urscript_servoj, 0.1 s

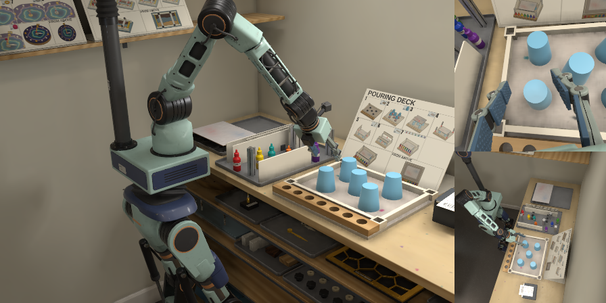R joints 85 35 40 122 47 22 -113, 456 -266 1006, 62 18 -77, 28 -96 0, 70. Torso joints 428. Base. Camera -719 -1345 1647, 54 76 -37, 80 -59 -4
servoj([1.4895, 0.6027, 0.7040, 2.1265, 0.8203, 0.3761, -1.9648])
rq_move(125)
set_torso([0.428])
set_base([0.000, 0.000, 0.0000])

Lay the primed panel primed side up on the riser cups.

servoj([1.4898, 0.6057, 0.7023, 2.1232, 0.8185, 0.3787, -1.9650])
set_base([0.000, -0.002, 0.0000])
